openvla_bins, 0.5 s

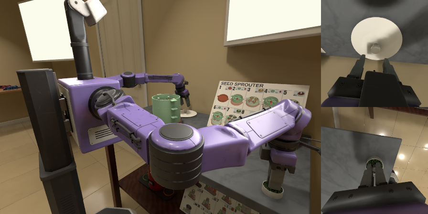R 339 226 467, 4 96 28, -41 27 -87, 11. L 187 -23 1180, 32 81 48, -64 -19 74, 53. Base. Camera 396, -4 -96 -28

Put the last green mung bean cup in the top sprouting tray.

105 84 153 128 128 128 1 128 128 128 128 128 128 145 128 128 128
